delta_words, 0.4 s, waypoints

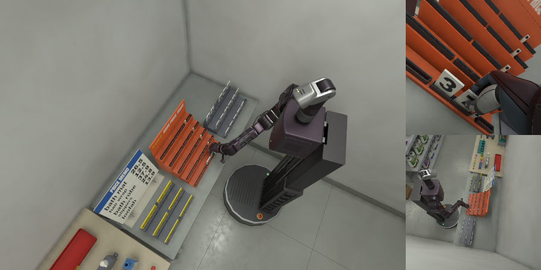R 53 1421 574, -7 100 4, -86 -8 50, 3, tips 13 30 104, 20 46 105, 5 46 105, -8 36 47, -18 35 42. Base. Camera 1483, -1 90 45, 100 1 0

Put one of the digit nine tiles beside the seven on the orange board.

R right 8 up 33 away 10 open 23t500489500i500513500m500512500r500499505l500499503
